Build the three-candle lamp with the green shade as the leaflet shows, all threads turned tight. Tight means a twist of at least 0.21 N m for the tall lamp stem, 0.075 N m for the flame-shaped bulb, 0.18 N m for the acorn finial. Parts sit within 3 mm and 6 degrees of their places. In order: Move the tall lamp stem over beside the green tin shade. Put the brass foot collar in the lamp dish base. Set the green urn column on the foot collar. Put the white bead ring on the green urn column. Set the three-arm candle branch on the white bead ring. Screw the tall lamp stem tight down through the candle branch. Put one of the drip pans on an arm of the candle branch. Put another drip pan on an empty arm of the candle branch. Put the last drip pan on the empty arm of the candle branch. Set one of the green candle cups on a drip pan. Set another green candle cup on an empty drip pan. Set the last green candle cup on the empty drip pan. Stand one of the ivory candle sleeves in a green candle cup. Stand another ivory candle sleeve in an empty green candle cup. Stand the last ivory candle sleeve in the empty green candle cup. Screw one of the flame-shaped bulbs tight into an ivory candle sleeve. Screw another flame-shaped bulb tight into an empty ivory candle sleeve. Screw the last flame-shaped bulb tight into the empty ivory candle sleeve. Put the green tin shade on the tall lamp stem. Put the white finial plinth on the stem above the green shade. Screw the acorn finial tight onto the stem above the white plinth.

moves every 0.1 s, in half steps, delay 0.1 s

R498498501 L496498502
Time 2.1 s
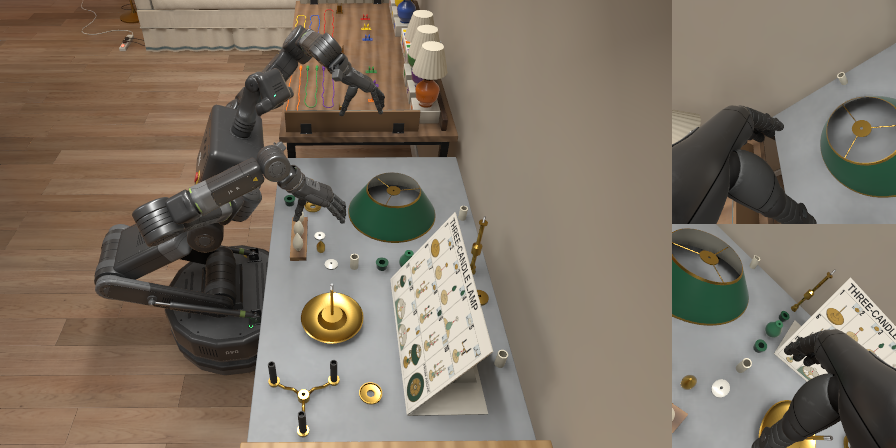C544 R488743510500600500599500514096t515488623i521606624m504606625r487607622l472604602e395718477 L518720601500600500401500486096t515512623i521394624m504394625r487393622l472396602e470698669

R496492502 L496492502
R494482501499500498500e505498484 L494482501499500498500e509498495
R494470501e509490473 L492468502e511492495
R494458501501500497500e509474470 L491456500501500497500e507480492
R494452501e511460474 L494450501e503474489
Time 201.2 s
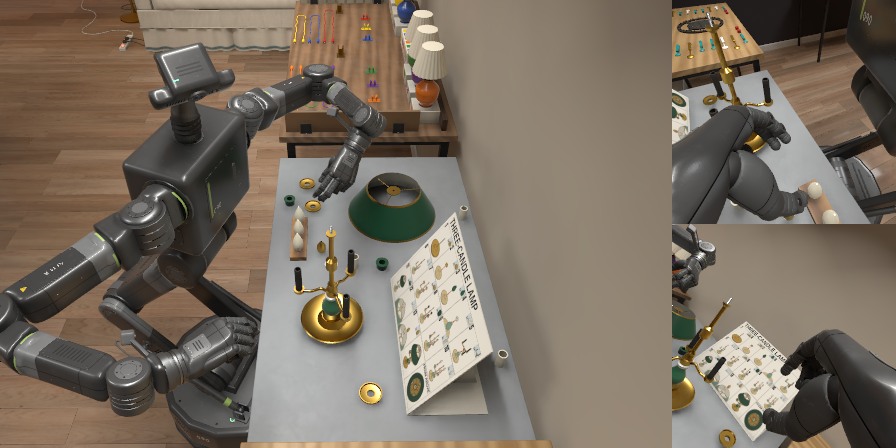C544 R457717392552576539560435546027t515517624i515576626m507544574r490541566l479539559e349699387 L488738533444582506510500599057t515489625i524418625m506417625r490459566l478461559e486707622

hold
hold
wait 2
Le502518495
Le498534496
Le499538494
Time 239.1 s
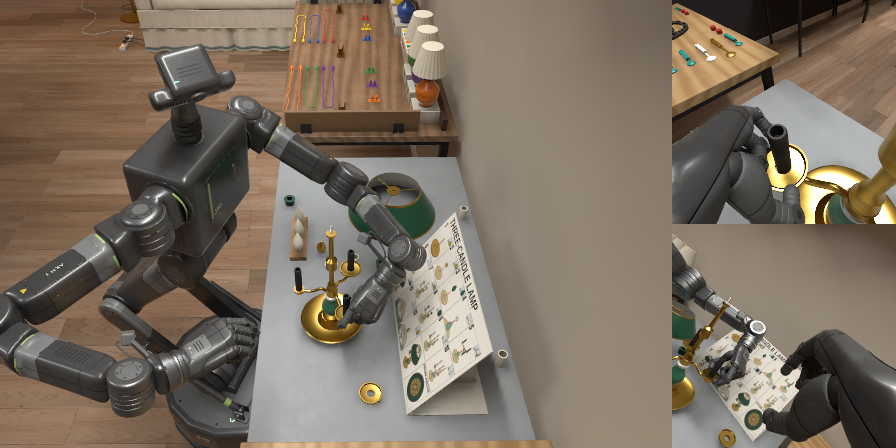C544 R457717392552576539560435546027t515517624i515576626m507544574r490541566l479539559e349699387 L505769448453586519539500592031t516485609i516422609m506456563r490458556l478459551e506732530

Lt499502503i499496505m500500504r500501502l501501502
Lt500502503m500500506r500501506l501501505
Lm500500506r500500505
Lt500502502i500499500m500500506r500500503
R502500504t500495500i500505500 L499496503t500501501m500500505r500500502l500500502
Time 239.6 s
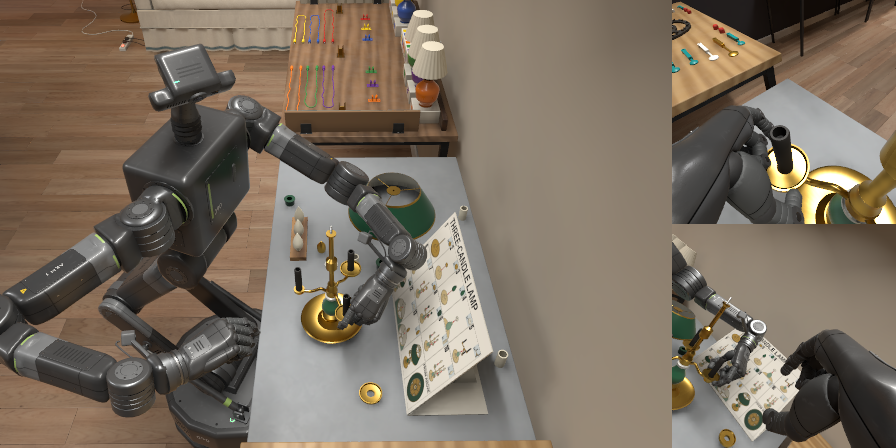C544 R457717392552576539560435546027t515517624i515576626m507544574r490541566l479539559e349699387 L505769448453586519538500593036t515488613i515418615m506456570r490459562l478460556e506732530

R505504504499500503500t500493500i500507500 L499490503r500500502
R514514506501502506500 L499474503r500500502l500500502e507484501
R530530509501504511500e520502485 L501450502r500500502e513474503
R548554514500508518500 L500422500r500500502l501500502e516464501
R564574519501510524500 L500400500r500500502
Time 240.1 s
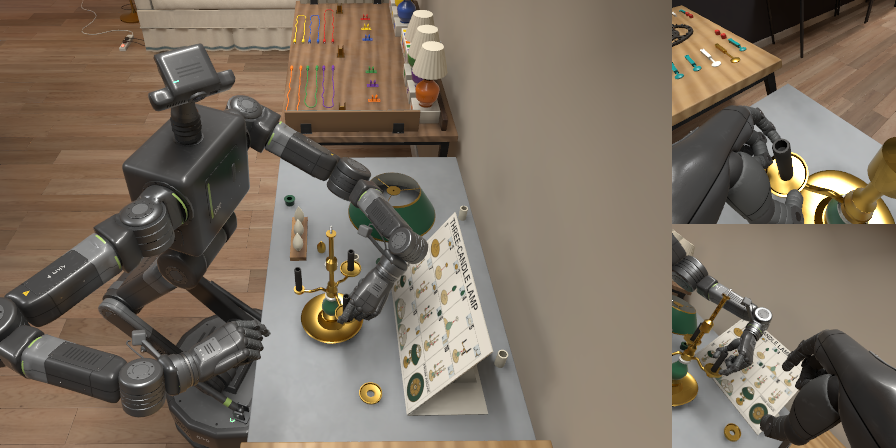C544 R461722393548579539565439545037t515511624i515583626m507544574r490541566l479539559e351698386 L505762448453586519538500593038t515489614i515417614m506456574r490460564l478461558e508729531

R577588523502512530500 L501386506
R584596524503512532500 L501382515497498499500
R589600524504512534500 L503380532495494498500
R587600525506514533500 L505384558489490497500e526464563
R586600523508514532500 L509398588485486497500
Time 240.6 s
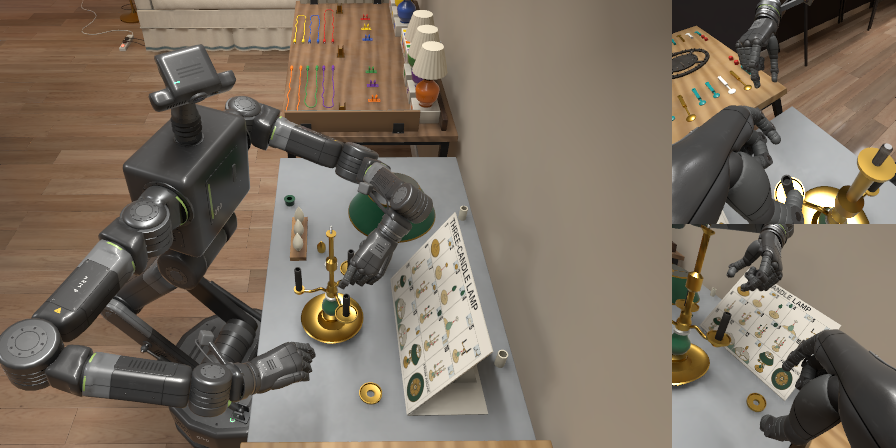C544 R482747398527588538584459535038t515511624i515583626m507544574r490541566l479539559e372698374 L506732452454588515535502594038t515489614i515417614m506456574r490460566l479461559e513718534

R586600523508514532500 L512418611479480495500
R586602523508514532500 L511448622477478494500
R586602523509514531500e632530499 L512472624478478493500
R584602520511514530500 L510488625478478493500
R581594517512514528500 L511496622478478491500
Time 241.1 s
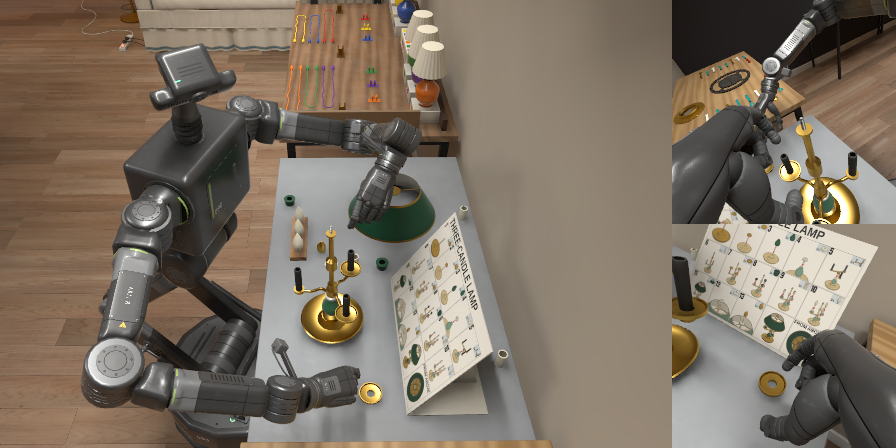C544 R504775405505589545596483522038t515511624i515583626m507544574r490541566l479539559e404706370 L509716481460591490518519597038t515489614i515417614m506456574r490460566l479461559e515719566

R569584516511512526500 L511500622478478489500e441520647
R557566514508510520500 L510500625478478489500
R537544510506506512500 L509500626480478488500
R519522506503504505500 L510500623480478488500
R507508501e508516507 L508498604483480489500
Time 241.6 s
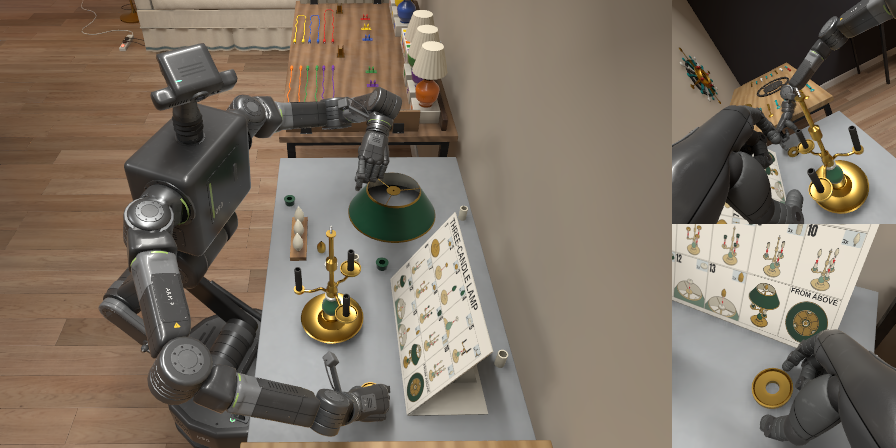C544 R518793408493585552599500514038t515511624i515583626m507544574r490541566l479539559e429716377 L513717512474590465501537593038t515489614i515417614m506456574r490460566l479461559e498724605

L504498565490488494500
R499500498500500500500 L503500537496494497500
L504502525496496497500
L502500526496494497500e462466535
L499498530496494497500e460454536
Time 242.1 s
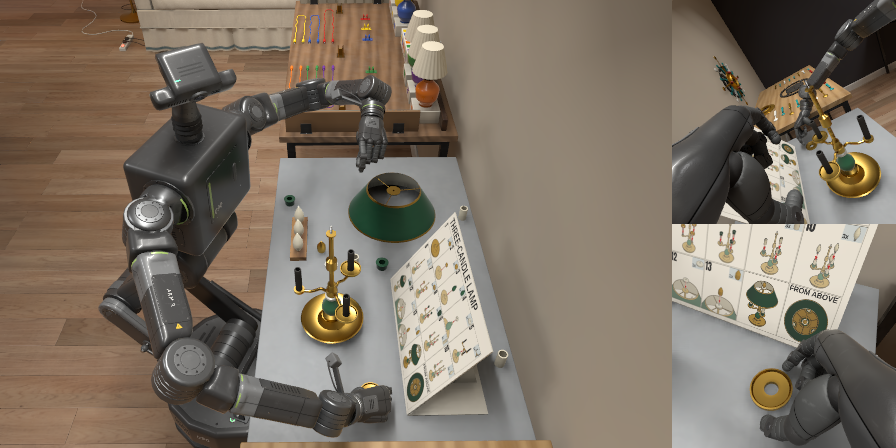C544 R519794408493585552599500513038t515511624i515583626m507544574r490541566l479539559e430718378 L515717526483588455494545589038t515489614i515417614m506456574r490460566l479461559e480718623

L499498530495494496500e460452532
L501500529495496496500e459458530
R498498501 L501498529495496496500e463466524
L501498529495494496500e469498514
L500500531495494496500e473538505
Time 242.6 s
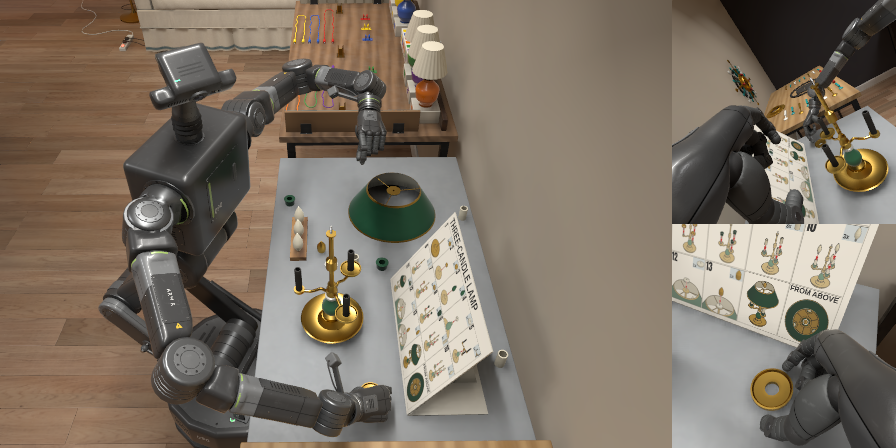C544 R519794409493585552599500513038t515511624i515583626m507544574r490541566l479539559e430718378 L515716534489586451492549587038t515489614i515417614m506456574r490460566l479461559e470707631

L501500538495494496500e475564499
L504498538495494496500
L503500537495492496500
L501500533495492496500
L501500542493492495500
